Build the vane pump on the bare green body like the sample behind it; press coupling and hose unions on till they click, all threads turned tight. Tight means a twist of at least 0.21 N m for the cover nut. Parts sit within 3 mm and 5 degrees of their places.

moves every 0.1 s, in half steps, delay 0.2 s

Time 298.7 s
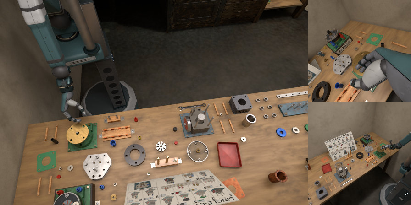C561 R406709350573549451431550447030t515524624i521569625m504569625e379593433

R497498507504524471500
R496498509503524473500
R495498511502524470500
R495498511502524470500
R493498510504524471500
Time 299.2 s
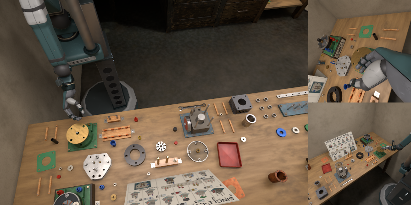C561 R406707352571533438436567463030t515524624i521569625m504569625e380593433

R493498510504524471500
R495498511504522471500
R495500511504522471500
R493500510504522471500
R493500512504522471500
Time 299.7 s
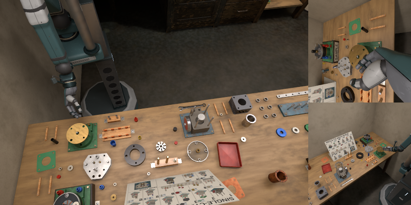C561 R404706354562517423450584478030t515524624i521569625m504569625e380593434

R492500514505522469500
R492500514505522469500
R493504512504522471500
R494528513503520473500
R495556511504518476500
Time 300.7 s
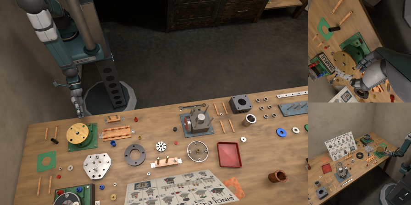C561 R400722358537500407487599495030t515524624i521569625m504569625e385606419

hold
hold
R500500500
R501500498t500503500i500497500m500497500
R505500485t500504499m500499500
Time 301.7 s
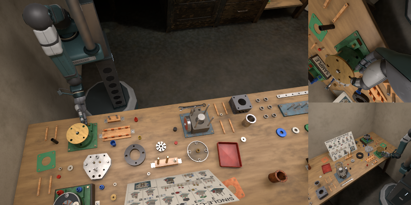C561 R402731351536500407487599495023t516528624i521566625m504567625e387615412

R506500481t501509498i500494498m500498499
Rt500498501i500503501m500501501
Ri500505501
Rt499499501i500499501m499497501
Rt499504500m499495500
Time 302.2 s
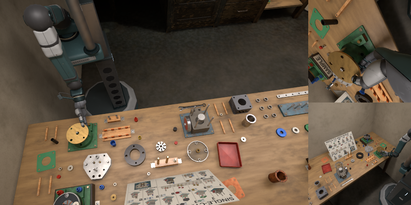C561 R403731347537501407487599496018t516532624i521563625m505566625e387615412

Ri500495500m500494500
Rt500504500i500495500m500494500
Rt500503500i500495500m500495500
Rt500503500i500495500m500494500
Rt500503500i500495500m500494500
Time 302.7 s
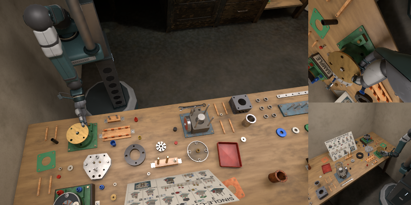C561 R403731347537501407487599496010t515534624i521559625m504559626e387615412

Rt500504500i500495500m500494500
Ri500495500
Rt500501500i500498499m500499499
Rt500504499i500496498m500499499
Rt501508497i500494497m500498498
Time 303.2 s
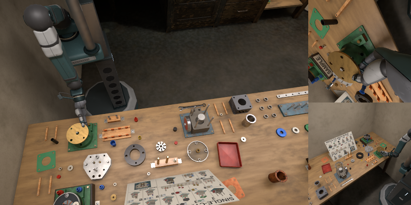C561 R403731347536501407487599496001t515537625i521553626m504552626e387615412

Rt501510496i499493497m500497498
Ri499493497
Ri499492497m500496499
hold
hold
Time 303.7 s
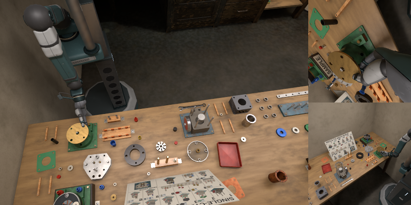C561 R403731347536501407487599496000t516539623i521553625m504551625e387615412

R489498504500502500500
R479498508500504500500
R474498510500504500500
R473498508500506500500
R472498505498506499500
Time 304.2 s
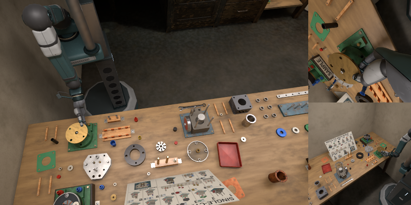C561 R400731348535501406487599496000t516539623i521553625m504551625e386615412

R471500502498506499500
R470500498500506500500t500505499i500495498m501499499
R474500495500506500500t500506499i500494498
R484498497i500495498
hold
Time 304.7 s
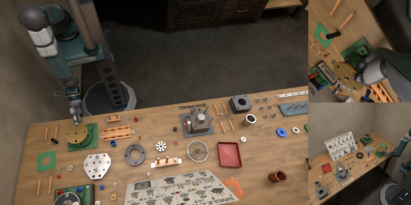C561 R393731348530501405487599497000t515538624i521553625m504551625e382614411

Rt501506498
Ri499494498
R498500499
R502500501
R505500502500498500500
R507500503
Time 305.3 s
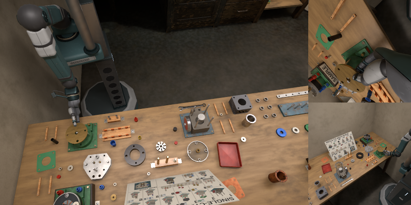C561 R392731348529501404487599497000t515539624i521553626m505551625e382614411

R510500502500498500500
R510500502
R508500501500498500500
hold
R502498501t500508497i500492497
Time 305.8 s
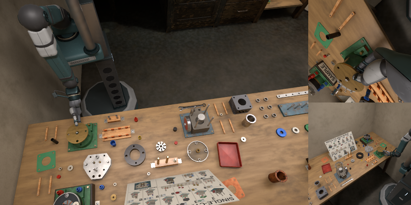C561 R394731349531501405487599497000t515539624i521553626m505551625e383615411

Rt500510497
Ri499491496
Rt500511496i499490496
Rm500497499
hold
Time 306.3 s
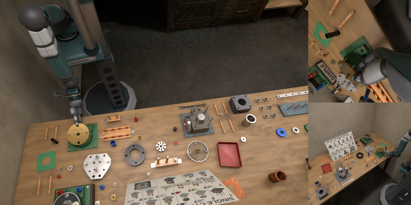C561 R395731348531501405487599497001t516537624i521554626m505552625e383615411

R498506504504500502500
R498512504510500502500
R499514502516500503500
R499514502520500504500
R499512502525500507500
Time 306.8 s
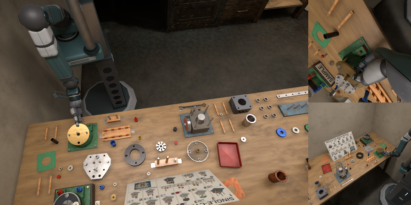C561 R395733348531505405486599501000t516538624i522554626m505552626e383614411

R497508501530500507500
R497504501532500507500
R499506502532500507500
R499506502530500507500
R499506502530500507500t501506498i499492497
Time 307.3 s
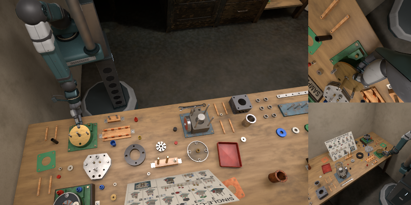C561 R394737348530529409481595524000t515540623i522553626m505551625e382610415

R499504502526500505500t501504499i499493497
R500504500520500504500i499493498
Ri499494498
hold
hold
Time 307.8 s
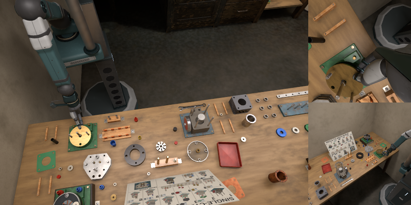C561 R395740349528553420476585548000t515540623i521553626m505552626e382608416

R498496499t501502499i500497499m500498499
R499492497t500499500i501500500m500499500
R501490498t500498500i500502500m500502500
R501490498t500495501i500504500m500505500
R501492498t500491501i500509499m500511499
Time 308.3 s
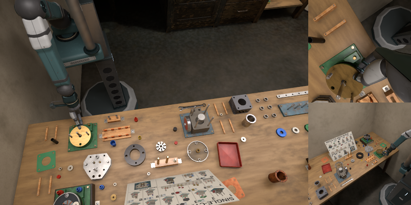C561 R395739349528553420476585548000t515539623i522555626m505553626e382608416

R501492498t500493501i499508499m500510499
Rt500497500i499506498m500508498
Rt500499500
R499500508
R497502516i500497499m499499500
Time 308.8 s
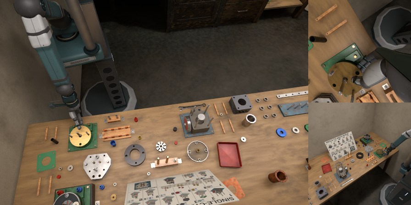C561 R395737348528553420476585548019t515532624i521566625m504566625e382607417

R496502520i500496500m499498500
R496500518i500495500m500497501
R495502517i500495500m500497501
R496504518
R496502524
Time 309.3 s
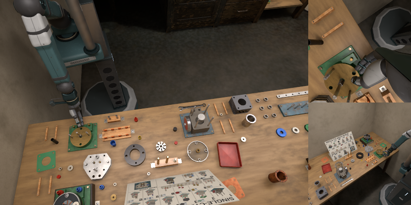C561 R394738352528553420476585547017t515531624i521563625m504564625e382606418

R495498531
R492486538
R493476536i500500501
R494482524
hold
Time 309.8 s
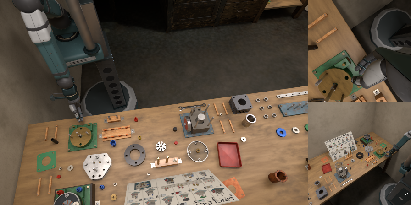C561 R392736360528553420476585547016t515531624i521562625m504563625e381603421

hold
hold
Ri500501500
R500498500t500495501i500507501m500496497
Rt500482503i499521503m501485485
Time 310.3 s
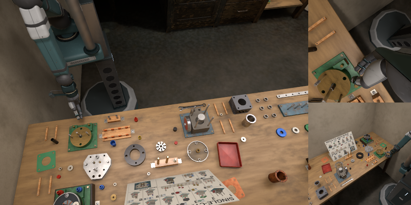C561 R392735362528553420476585548016t515531624i521562626m504563625e381601423

Rt500468501i496534500m502482468
Rt501463498i495534497m502487459
Rt500473496i495523495m501496470
Rt500485497m500499485
Rm500499494
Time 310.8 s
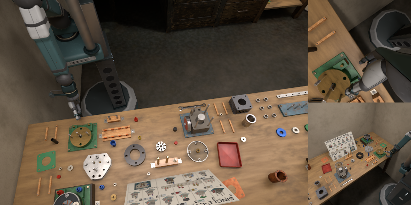C561 R392735362528553420476585548065t515493625i516602625m506544582e381601423

Ri500501500m500500495
hold
R499494502
R500468500
R500442500500498500500t500510501i500495501
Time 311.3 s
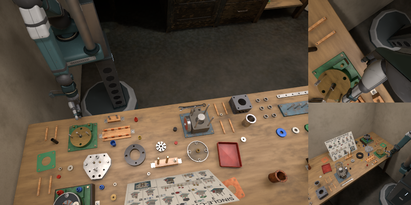C561 R392734362528553420476585548072t515488623i515605624m506544575e381600423

R501440498498488505500t500517501i500487501
R502454496496476509500t500515501i500487501
R501476492494468513500t500513500
R501492492492466514500t500514500i500491499
R503498493492466514500t500514500i500490500
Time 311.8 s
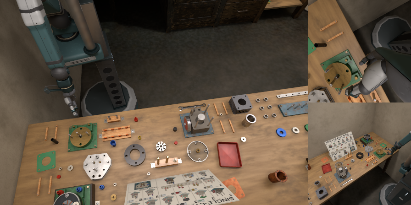C561 R392722361535553423466584542049t515503624i515591626m506544575e379594432

R502500495492466514500t500512500i500489500
R501500494492468514500t500510500i500488500
R500500496494468515500t500508500i500488500
R500500496493466516500t500501500i500494500
R500500496491466516500t500503499i500495499m500500499
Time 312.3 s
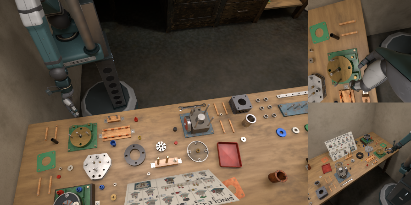C561 R394722360552554434443580520021t515523624i515573626m506544574e377594431

R499500497491468516500t500503500i499495500m501500500
R499500497493468516500
R499500497493468516500t500500501i500499500
R499502497493468516500t500504499i501495499m500500499
R499502497493468516500t500501500i500499500m499500500
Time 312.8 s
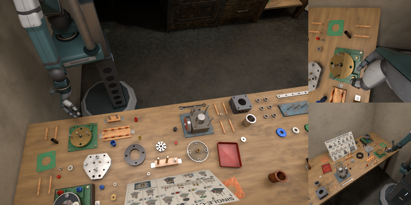C561 R394722359562558446431572498014t515526624i515567626m507543574e377594431

R499502497493468516500t500501500
R496502498492468518500
R496502500492468518500
R497502501492468518500
R497504501494470519500
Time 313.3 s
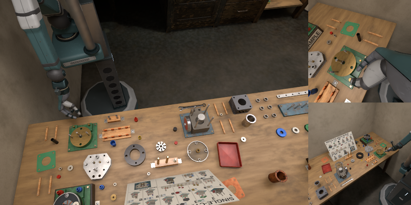C561 R394723359566566463425557468013t515527624i515566626m506543574e376595429

R496504500494470519500
R494504499494470519500
R493502501492470518500
R493502501491470520500
R493504501493470521500
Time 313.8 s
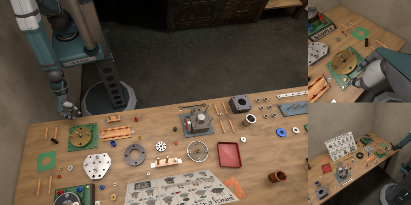C561 R392725360562575477429541443013t515527624i515566626m506543574e375595429

R494504499493470521500
R494504499493470521500
R491504500493470521500
R488504501493470521500
R488504501495470522500
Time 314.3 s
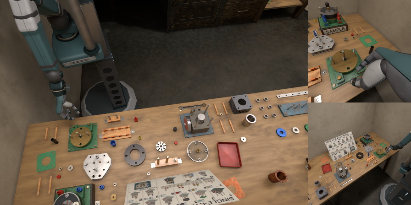C561 R390726360551585488442524422013t515527624i515566626m506543574e374596428

R488504501495470522500
R489504500493472521500
R487504501492472523500
R487504501494472524500
R487504499494472524500
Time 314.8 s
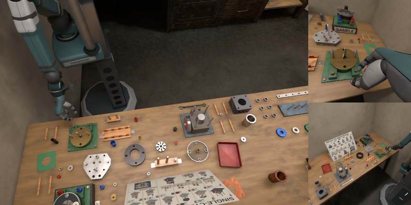C561 R386728361535594494462509408013t515527624i515566626m506543574e373597427

R487504499494472524500
R485504500494472524500
R483504499494472524500
R483504499494472524500
R486502498494474524500
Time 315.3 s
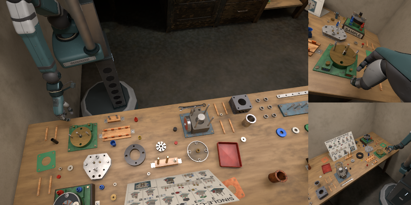C561 R381729360515599496486498401013t515527624i515566626m506543574e372597426

R487502499496478520500
R491502500496484514500
R496500500497492507500
hold
R500500500
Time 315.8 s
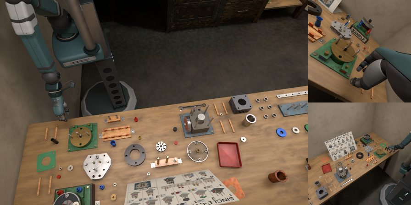C561 R378730360501600493504493400013t515527624i515566626m506543574e371598425

hold
B500500499
B496500492
B488500479
R499500502 B479501463
B472501449
B466502439
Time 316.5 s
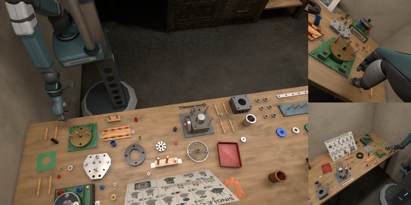C561 R376730361500600493500493400013t515527624i515566626m506543574e372598427

B462502432
R500498500 B460503428
B459503427
R497500501 B460503430
B464502437
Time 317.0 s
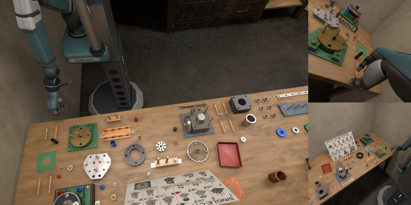C561 R367730369499600493479493402013t515527624i515566626m506543574e376598434

B470502446
B477501458
R498500499 B484501472
R501500498 B492501486
B494501497
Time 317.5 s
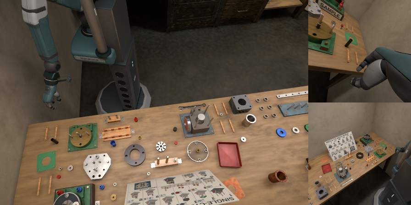C561 R359730379497600493458493410013t515527624i515566626m506543574e383598440

R500500500 B487500501
B475500501
B463500501
B454500501
B446500502
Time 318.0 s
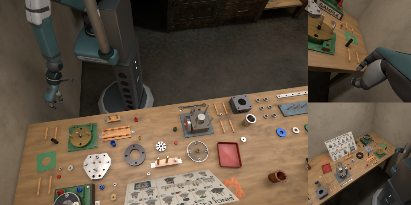C561 R366730378497600493456493411013t515527624i515566626m506543574e394598439

B440500502
B435500502
B433500501
B433500501
B436500501
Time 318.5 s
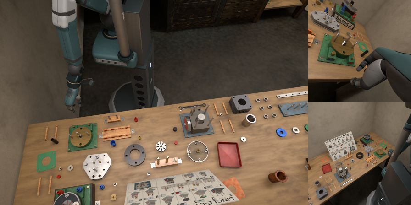C561 R397730372497600493456493410013t515527624i515566626m506543574e425598432

B440500501
B447500501
B455500501
B464500500
B475500500
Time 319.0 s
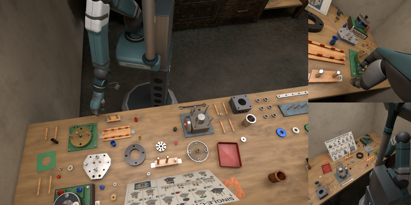C561 R429730366497600493456493410013t515527624i515566626m506543574e455598426

B486500500
hold
hold
hold
hold
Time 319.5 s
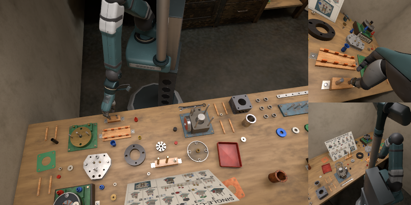C561 R438730364497600493457493410013t515527624i515566626m506543574e463598425

hold
R486512502500502500500 B500500500
R472526503500506500500
R473538501500506500500
R479540502500504500500
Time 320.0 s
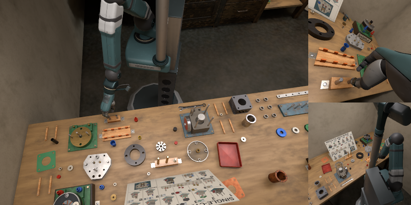C561 R436731365497600493456493411013t515527624i515566626m506543574e460600423

R490536502
R496528500
R499516502
hold
hold
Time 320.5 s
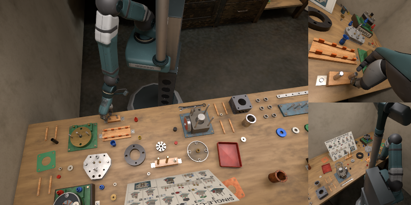C561 R432740364497600494453493412013t515527624i515566626m506543574e457606418

hold
R500500500t500505500i500494500
hold
Rt500505500i501493500
Rt500505500i501493500
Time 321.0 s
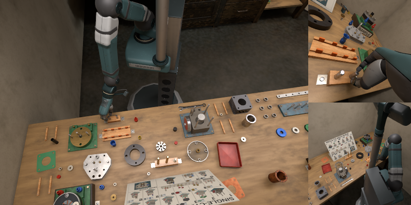C561 R432741365497600494453493412009t515529625i515563626m506543574e456606418

Rt500505500i501494500
Rt500505500i501493500
Rt500503499i500495498
Rt500506498i501492497m500500498
R500496500t501509497i502490496m500500497
